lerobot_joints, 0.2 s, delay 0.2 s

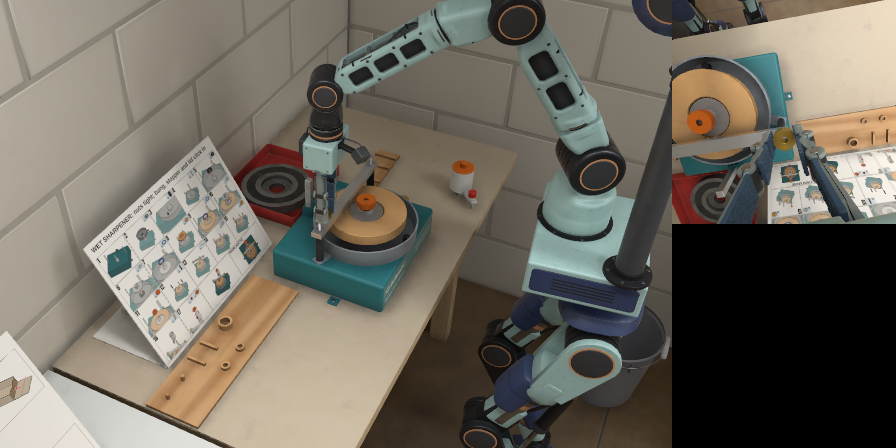R joints -23 27 -8 97 4 56 -165, 512 150 1018, 1 0 -100, 2 100 1, 28. Torso joints 381. Base. Camera 90 1328 2032, 25 -72 -64, -95 -33 1
{"j1.pos": -23.4, "j2.pos": 26.7, "j3.pos": -8.0, "j4.pos": 96.9, "j5.pos": 4.5, "j6.pos": 56.2, "j7.pos": -164.9, "grip.pos": 20, "t1.pos": 380.9, "forward.pos": 0.0, "left.pos": 0.0, "turn_left.pos": 0.0}

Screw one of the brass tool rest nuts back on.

{"j1.pos": -21.9, "j2.pos": 26.7, "j3.pos": -7.6, "j4.pos": 97.0, "j5.pos": 3.8, "j6.pos": 56.0, "j7.pos": -168.7, "grip.pos": 0, "t1.pos": 380.9, "forward.pos": 0.0, "left.pos": 0.0, "turn_left.pos": 0.0}
